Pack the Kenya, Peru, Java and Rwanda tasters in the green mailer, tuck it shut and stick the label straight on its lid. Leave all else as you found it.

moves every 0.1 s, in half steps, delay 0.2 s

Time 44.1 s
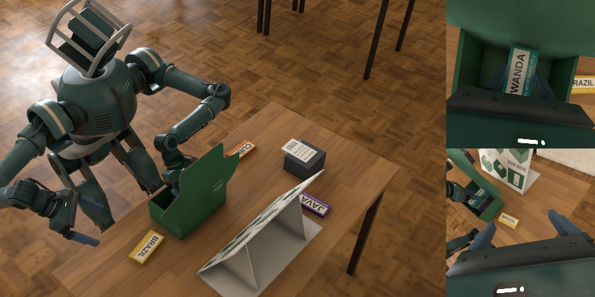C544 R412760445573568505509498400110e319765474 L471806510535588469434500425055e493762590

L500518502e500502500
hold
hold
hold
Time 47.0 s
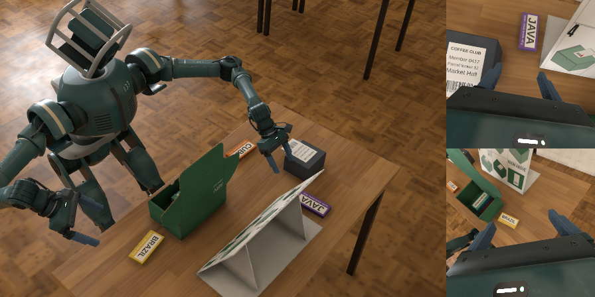C544 R412760445573568505509498400110e319765474 L554804543543582462432501427073e504763635

L514520476
hold
L499500498
hold
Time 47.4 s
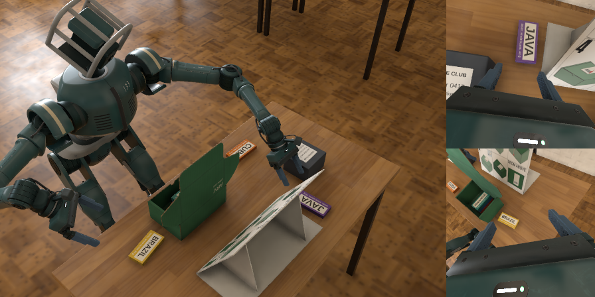C544 R412760445573568505509498400110e319765474 L562811536543580459431500428073e504766626

L500504498
L505514487
L512524474
L518532465
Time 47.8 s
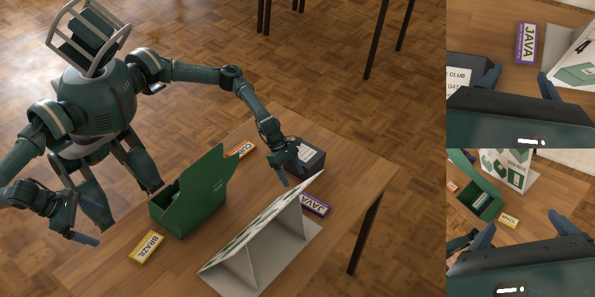C544 R412760445573568505509498400110e319765474 L562811535544580459431500428073e504766626

L524534467
L523532470
L522528476
L519520482
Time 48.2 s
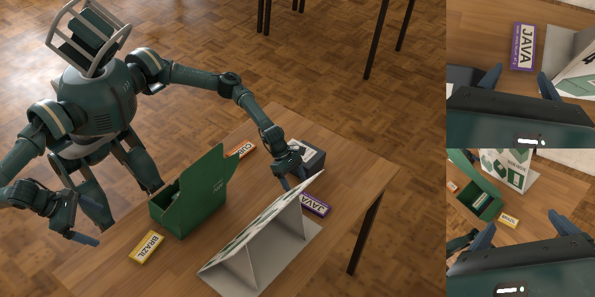C544 R412760445573568505509498400110e319765474 L565816530543580459431500428073e503769616

L513516489
L508508494
hold
hold
